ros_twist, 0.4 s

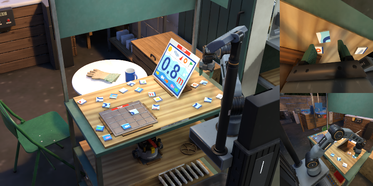R 539 -181 95, -1 0 -100, -85 -53 1, 62. Base. Camera -1133 1214 1419, 73 -38 -57, -47 -88 -1

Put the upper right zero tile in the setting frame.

twist: {linear: {x: 0.011, y: 0.008, z: -0.063}, angular: {x: 0.00, y: 0.00, z: 0.00}}
gripper: {position: 0.062}
cmd_vel: {linear: {x: 0.000, y: 0.000}, angular: {z: 0.000}}
